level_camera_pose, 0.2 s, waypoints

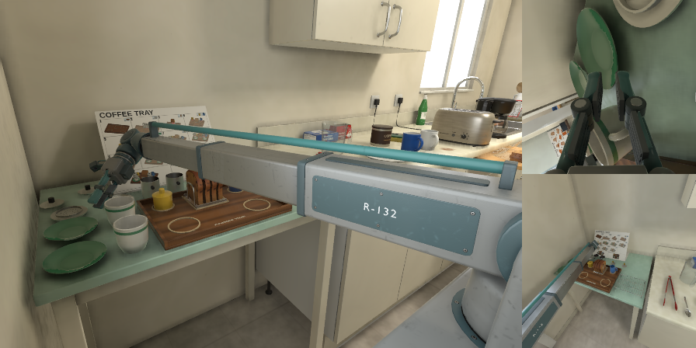R -456 346 749, -22 56 -80, 15 83 54, 14. Base. Camera 398, 0 33 95, 100 -1 0
R386586437478556420515583554014 B500500500

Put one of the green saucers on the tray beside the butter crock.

R385589435478556420515583554014
